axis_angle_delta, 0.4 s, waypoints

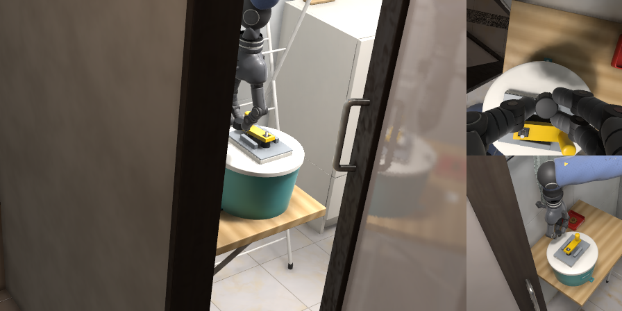R 848 -278 245, 1 0 -100, 31 -95 0, 17, tips 0 -21 176, 15 19 178, -15 19 178. Base. Camera 1647 1129 1083, -42 -75 -50, -89 44 10

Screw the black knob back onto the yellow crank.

position: -6.9 0.8 0.7; rotation: 0.00 0.02 1.00 14.9; gripper: 0.2; thumb: 0.0 1.1 -0.4; index: 0.0 -0.9 -0.3; middle: 0.0 -0.9 -0.3
base: 0.0 0.0 0.0
